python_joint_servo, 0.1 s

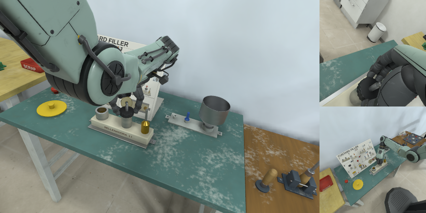R joints 4 24 64 32 -106 -117, 540 63 121, -1 0 -100, -46 89 0, 45, tips 18 22 148, 31 86 150, 8 86 149, -13 49 71. Torso joints 827. Camera 56 -210 545, 78 23 -58, 36 -93 11
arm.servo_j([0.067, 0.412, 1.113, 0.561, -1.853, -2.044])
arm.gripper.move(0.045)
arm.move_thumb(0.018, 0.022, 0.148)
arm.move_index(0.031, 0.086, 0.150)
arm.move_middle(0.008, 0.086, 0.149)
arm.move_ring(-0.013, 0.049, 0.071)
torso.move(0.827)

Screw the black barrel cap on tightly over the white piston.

arm.servo_j([0.113, 0.297, 1.284, 0.632, -1.714, -1.750])
arm.gripper.move(0.030)
arm.move_thumb(0.023, 0.056, 0.139)
arm.move_index(0.029, 0.069, 0.146)
arm.move_middle(0.008, 0.071, 0.144)
arm.move_ring(-0.013, 0.050, 0.069)
